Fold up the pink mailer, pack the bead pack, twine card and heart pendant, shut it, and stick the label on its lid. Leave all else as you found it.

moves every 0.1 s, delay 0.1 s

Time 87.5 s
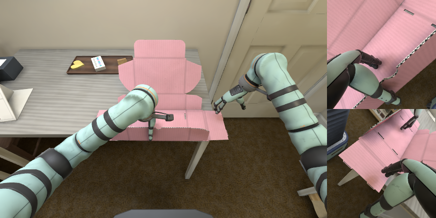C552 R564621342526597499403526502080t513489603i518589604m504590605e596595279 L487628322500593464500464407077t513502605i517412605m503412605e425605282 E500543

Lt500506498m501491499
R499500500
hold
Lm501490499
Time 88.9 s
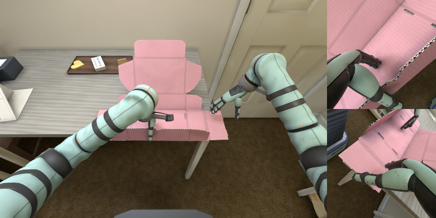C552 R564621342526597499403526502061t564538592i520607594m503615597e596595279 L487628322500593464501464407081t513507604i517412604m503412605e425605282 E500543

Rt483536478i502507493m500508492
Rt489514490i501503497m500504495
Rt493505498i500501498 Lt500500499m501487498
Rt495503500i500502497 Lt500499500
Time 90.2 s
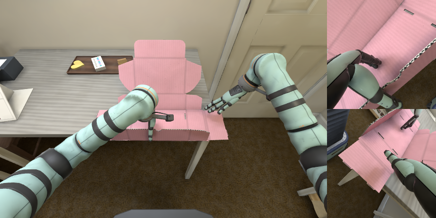C552 R564621342526597499403526502024t546587562i522618584m503629585e596595279 L487628322500594465501465407081t513506603i517412604m503411605e425605282 E500543

Rt501500500i501503497 Lm501485497
Ri501504495 Lt501499500
hold
Ri500500499
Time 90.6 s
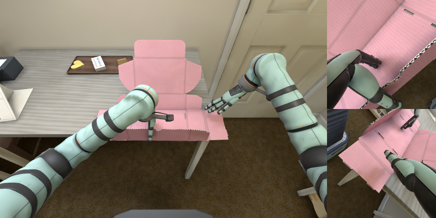C552 R564621342526597499403526502024t547587562i522618584m503629585e596595279 L487628322500594465501465406081t514505603i517412604m503411605e425605282 E500543

Ri500499500
Ri500503496
Lm501485496
hold
Lm501484496
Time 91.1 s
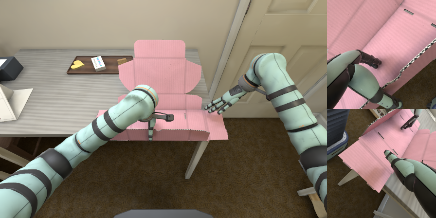C552 R564621342526597499403526502023t547587562i522618584m503629585e596595279 L487628322500593465501465407081t514505603i517412604m503411605e425605282 E500543

Ri500499500
Ri500502497
Lt499500500
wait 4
Lm501483496
hold
Lt501500500
hold
hold
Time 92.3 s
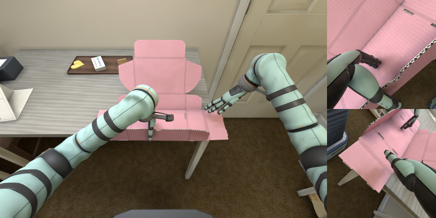C552 R564621342526597499403526502023t547587562i522618585m503629585e596595280 L487628322500593464501464407081t514505603i517412604m503411605e425605282 E500543

hold
hold
hold
hold
hold
hold
Lt500499500
Lm502483496
hold
Lm502482496
hold
hold
hold
hold
Lt499500500m501482495
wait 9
Lt500500501
hold
Lt501499500m501482494
Lt501499500
hold
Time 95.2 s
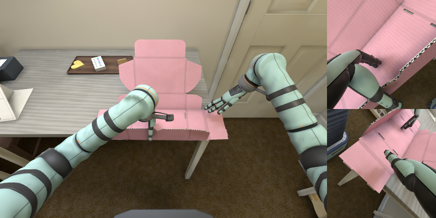C552 R564621342526597499403526502023t547587562i522618585m503629585e596595280 L487628322500594465501465406081t513506603i517412604m504408605e425605282 E500543

hold
Lm501485496
Lm500486496
Lm500487497
hold
hold
Lm500488498
hold
Lm500489498
hold
Lm500489498
Lm500490498
Lt500499500
hold
Lm500491498
hold
Lm500491499
Lm500492499
hold
hold
Lm500493499
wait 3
Lm500494499
Lm500494500
Lt499500500
hold
Lm500494500
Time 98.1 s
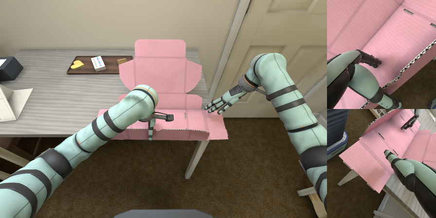C552 R564622342526597499403526502023t547587562i522618585m503629585e596595279 L487628322500594465500465406081t513506603i517412604m503409605e425605282 E500543

Lm500495499
Lt500499500
hold
Lm500495500
Lt501500500
hold
Lm500496501
hold
hold
Lm500496500
hold
hold
Lm500497500
hold
hold
hold
hold
hold
hold
Lm500498500
hold
hold
Lt500499500
hold
hold
hold
Lm500499501
Lt499500500
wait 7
Lm500499502
Lt500500501m500500502
hold
Lt501500500
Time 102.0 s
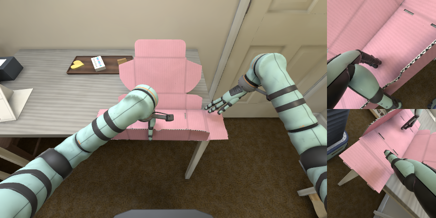C552 R564622342526597499403526502023t547587562i522618585m503629585e596595279 L487628322500594465500465406081t513506604i517412604m504410606e425605282 E500543

hold
hold
hold
hold
Lm500499501
Lm500499500
hold
Lt499500500
hold
hold
hold
hold
Lm499500501
hold
hold
hold
Lm500500501
hold
hold
Lt501500500
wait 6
Lm500501502
hold
hold
Lt499500500
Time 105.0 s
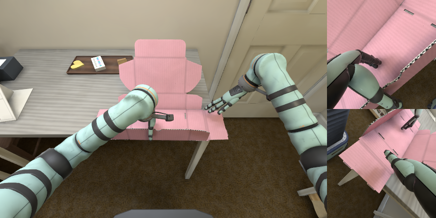C552 R564622342526597499403526502023t547587562i522618585m503629585e596595279 L487628322500594465500465406081t513506603i517412604m503410605e425605281 E500543

hold
hold
Lm500500501
hold
hold
hold
Lm500500501
Lm499500500
hold
hold
hold
Lt501500500
Lm500501501
hold
hold
hold
hold
Lm500501502
hold
hold
Lt499500500
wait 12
R509504510500505500500 Lt500500499
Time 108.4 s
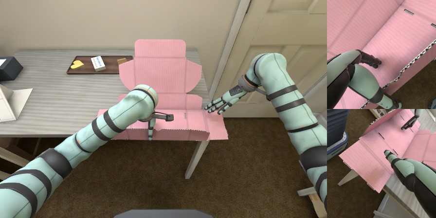C552 R564622342526597499403526502023t547587562i522618585m503629585e596595279 L487628322500594465500465406081t513506603i517412604m504410605e425605281 E500543

R518509522500508500500
R513509537500506500500
R502508548 Lt501500500
R486506542 Lm500501501
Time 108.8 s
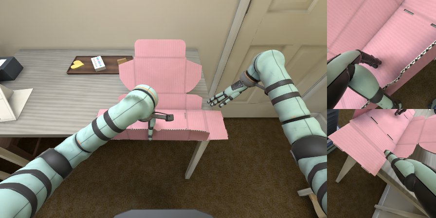C552 R569626357525597496404525510023t547587562i522618585m503629585e586589289 L486628322500594465501465406081t513507602i517412604m503410605e425605281 E500543

R474504527
R473501504
R478499484
R487497473
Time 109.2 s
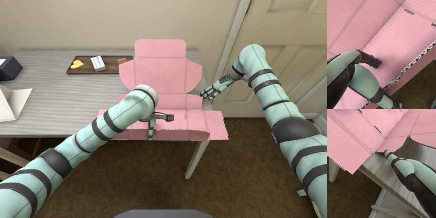C552 R559628360526597497404526510023t547587562i522618585m503629585e580589291 L487628321500594465500465406081t514507602i517412604m504411605e426605281 E500543

R493495468e514523479
R492491468i501503496e513518481 Lt499500501
R487487471500501500500e511511485
R481487475499504500500i502503495 Lt499499500
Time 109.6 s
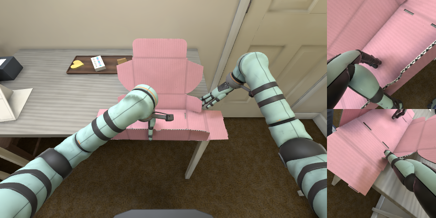C552 R555624347526596498404526511023t547587562i521618585m503629585e587597283 L486628322500594465500465406081t513508603i517412604m503410605e425605281 E500543

R475490479499506501500i502503495
R471493484499508501500i502504494
R469496488499510501500i502504494
R469500494499510500500i500500499m501501499
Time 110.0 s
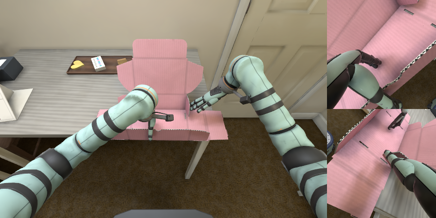C552 R545621341526596495406526521023t547587562i523619583m503628587e587599281 L486628322500594465500465406081t513506602i517412604m503410605e425605281 E500543

R470503500499509500500e481506504
R475505505500507501500
R481504507500505501500i500503496m501502498
R490502504500503500500
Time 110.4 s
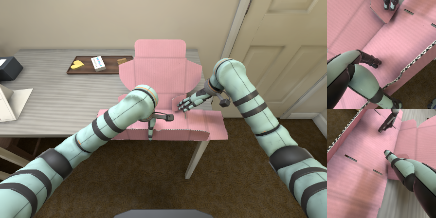C552 R532624341524597490409526534023t547587562i522617585m504628586e579601283 L487628322500594465500465406081t513506602i517412604m504410605e425605281 E500543

Ri500503496
Rm499501499
R502498499501499500500 Lt500500501
R512495495501496500500i500499500m499501499 Lt501500501
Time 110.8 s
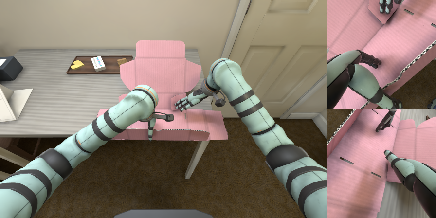C552 R532624342524597491410526534024t547587562i522618585m505630585e579601283 L487628322500594465500465406081t513507602i517412604m504410605e425605281 E500543

R525492491500492500500i500502497m499501498 Lt501499500m499500501
R537495491499488500500
R544502492499486500500m499501499e522499488 Lt500499500
R545508486500485500500m500499502e523504482
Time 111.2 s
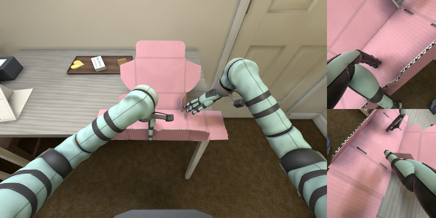C552 R544622339525597495406526521024t547587562i522617585m504631583e587600280 L487628322500594465500465406081t514506602i517412604m503410605e425605281 E500543

R545510476500483499500e528504476
R543503468499481499500e532499473
R538497461499480499500m500499501e534494471
R522500454499485500500e528499466
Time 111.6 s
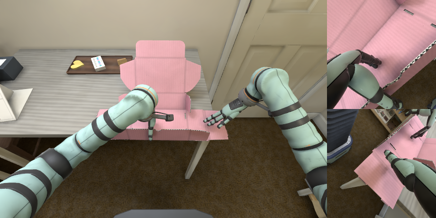C552 R565625325526597503404526492023t547587562i522618585m504629586e603601266 L486628322500594465500465406081t514506603i517412604m503410605e425605281 E500543

R503506452499492500500e518507466
R481507468e502509483 Lm500501501
R468505490e488508505
R474502512e483504518
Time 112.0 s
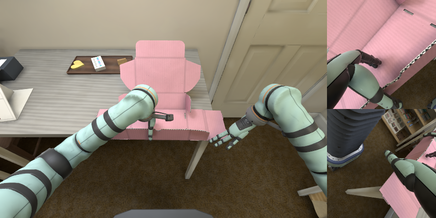C552 R562627312526597505405526485023t547587562i522618585m504629586e606603257 L486628322500594465500465406081t514506603i517412604m503409605e425605282 E500543

R487501525e483500524
R492499530e482497525
R490498531500498500500m500500499e480496526
R485498529501494500500m498501499e477496527
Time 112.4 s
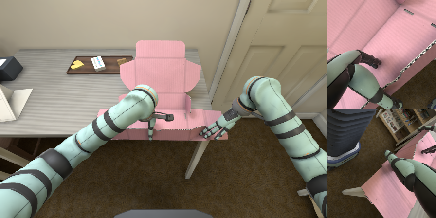C552 R556628323525597504405526484023t547587562i522618585m506629586e599604266 L486628322500594465500465406081t514506603i517412604m503410605e425605281 E500543

R480499527501491500500m497500499e475496526
R476498523501489500500e474495525
R473498519501488500500m497500500e473494523
R470498513501487500500m497501499e472495520
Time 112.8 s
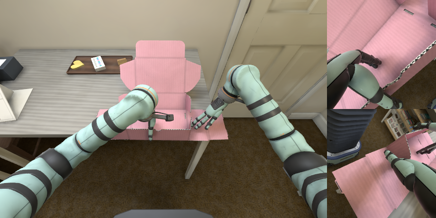C552 R547628334525597507408526470022t547587562i522618585m505627587e588601278 L487628322500594465500465406081t514506603i517412604m503410605e425605281 E500543

R467498508501486500500
R470498501501488500500m497502497
R475499494500491500500
R480499489500493500500
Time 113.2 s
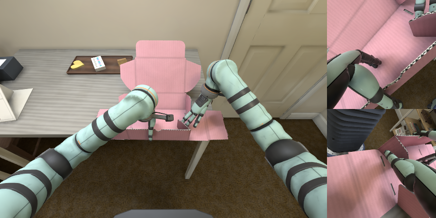C552 R534628337523597512416526453023t547587562i522618585m502627587e578599285 L487628322500594465500465406081t514507603i517412604m503410605e426605281 E500543

R484498488501495501500m500501499 Lt499500500m500502502
R490498492i501503496m501502499
Rm502501500
R500499499499500500500i501504495
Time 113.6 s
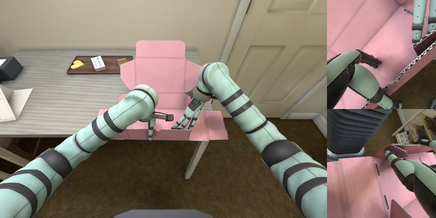C552 R528628333522597515419526448024t547587563i522618585m502630585e576600285 L487628322500594465500465406081t513507602i517412604m503410605e425605281 E500543

R502499500t499500500i501504494m501499501 Lt500499500m500502501
R512499507500504500500
R524499513500509500500i501503494e506499498
R534498508500513500500i501503495e515502492
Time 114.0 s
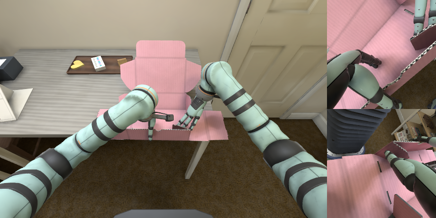C552 R534628336522597512415526453024t546587563i522620583m503629586e578599285 L487628322500594465500465406081t513506602i517412604m504410605e426605281 E500543

R541498499500518500500i500500499
R545496492500522500500
R546494487499524500500i500499500
R540493482497525501500i500499500e533503473
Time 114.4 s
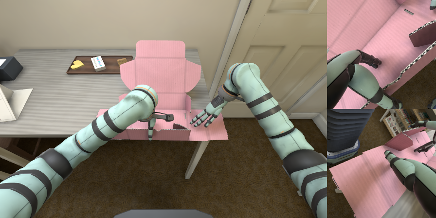C552 R551627334524597506406525478024t546587563i522618585m503629586e588600279 L487628322500594465500465406081t513506602i517412604m503410605e425605281 E500543

R531494477495526503500i500503496e528504471
R526495475495526503500e527502469
R525495474494525503500e525501468
R525495473494525504500
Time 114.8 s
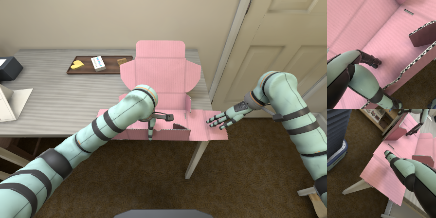C552 R565625324520598491403521515023t546587563i522618585m503629586e602602266 L486628322500594465500465406081t513506602i517412604m503410605e425605281 E500543

R524496474494525504500i500499500 Lt501500500
R521496478495522504500i500502497
R516496483496517503500
R508498490497509501500
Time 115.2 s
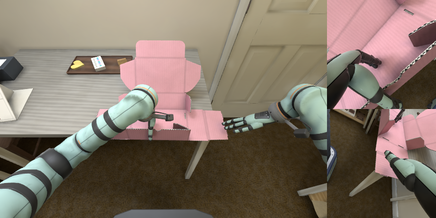C552 R575623313507597478413517547023t546587563i522617586m503629586e612601250 L486628322500594465500465406081t514507602i517412604m503410605e425605282 E500543

hold
hold
hold
hold
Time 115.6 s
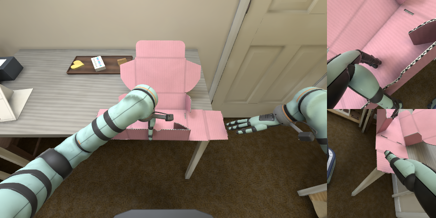C552 R576623311506597476416518551024t546587563i522618585m503629586e614600247 L486628322500594465500465406081t514507602i517412604m503410605e425605282 E500543

hold
hold
R499498499
Ri500499500
Ri501502497
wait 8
Lm501503502
Lt500499500
hold
hold
hold
Ri500499500
Ri500502497
hold
Ri500504495
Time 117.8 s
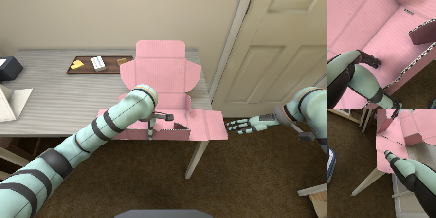C552 R576623311506597476416518551023t546587563i522618585m503629586e614600247 L486628322500594465501465406081t514506602i517412604m504410605e425605282 E500543

Lm500502501
hold
hold
Ri500499500
Ri500502497
hold
hold
hold
hold
Lm501502501
hold
hold
hold
hold
Lt499500500
hold
hold
Ri500499500
Ri501502497
hold
hold
Ri500503496 Lt500499500
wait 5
Lm500503502
hold
Lt501500501
hold
hold
Ri500499500
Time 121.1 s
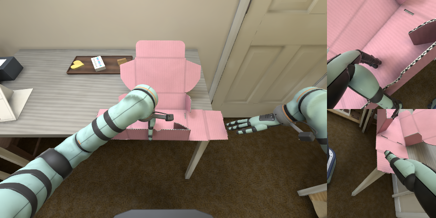C552 R576623311506597476416518551023t546587563i522618585m503629586e614600247 L486628322500594465500465406081t514507603i517412604m503410605e425605282 E500543

Ri500502497 Lt500499500
hold
hold
hold
Lm501503501
hold
hold
Lt500499500
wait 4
L500505497499500499500
L500505496502500499500
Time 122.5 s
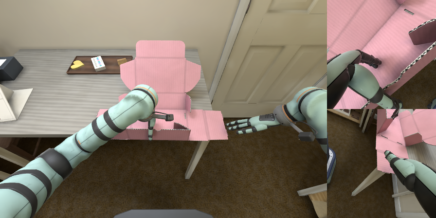C552 R576623311506597476416518551024t546587563i522618585m503629586e614600246 L486628322500594465501465406081t514507602i517412604m504411605e425605282 E500543

L500506495503500500500m500502501
Ri500499500 L499506496503500500500
Ri501502497 L499506496502500499500
L499506496502500499500
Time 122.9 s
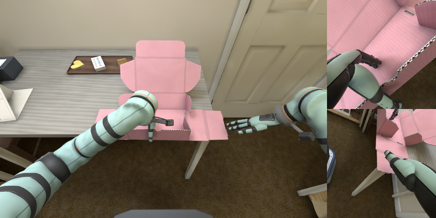C552 R576623311506597476416518551023t546587563i522617586m503629586e614600247 L486629321500596473501473404081t514506602i517412604m503410605e424607279 E500543

R499499500 L499506497502500500500
Ri500503496 Lm501503501
hold
hold
Lm501503501
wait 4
Lm501504502
hold
hold
Ri500499500 Lm501504501
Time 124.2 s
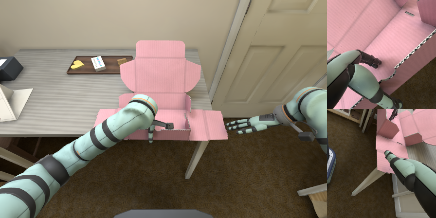C552 R576623311506597476416518551023t546587563i522618585m503629586e614600247 L487629321500597476501476403081t514506602i517412604m503410606e424608278 E500543

Ri500502497
hold
hold
hold
hold
hold
hold
hold
hold
hold
Lm502504501
hold
hold
hold
L500504498
Ri500499500 Lm501505501
Ri500502497
hold
hold
hold
Lm501504501
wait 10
Ri500499500
Ri501502497
Lm500503501
hold
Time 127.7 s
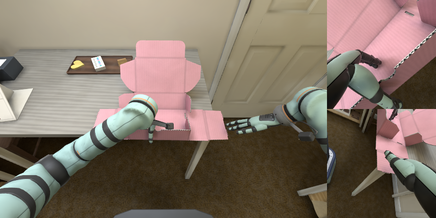C552 R576623311506597476416518551023t546587563i522618585m503629586e614600247 L487629321500597476501476403081t514506602i517412604m503410605e424608278 E500543

hold
hold
Lm501503501
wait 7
Ri500499500
Ri500502497
Ri500503496
hold
hold
hold
Ri500499500
Ri500502497
hold
hold
hold
Lt501500500
hold
hold
Lm501502502
hold
hold
hold
hold
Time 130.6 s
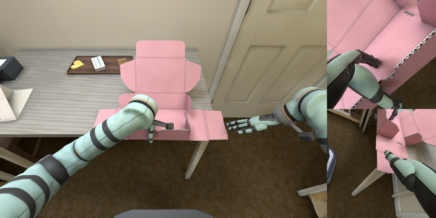C552 R576623311506597476416518551024t546587563i522618585m503629586e614600247 L487629321500597477501477403081t514506602i517412604m504411606e424608278 E500543

Lm500502501
Lm500502500
Ri500499500
Ri500502497
hold
hold
Lt499500500
Lm501502501
hold
hold
hold
Lt501500500
hold
hold
Lt500499500
hold
hold
Ri500499500
Ri501502497
hold
hold
Ri500503496
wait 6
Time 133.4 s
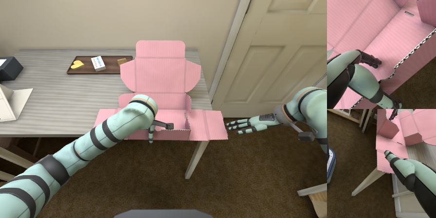C552 R576623311506597476416518551023t546587563i522617585m503629586e614600247 L487629321500597476501476403081t514506602i517412604m503410605e424608278 E500543

hold
hold
hold
hold
Ri500499500
Ri500502497
hold
hold
hold
hold
Lm500501502
hold
hold
hold
hold
Lm501501500
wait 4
Ri500499500
Ri501502497
hold
hold
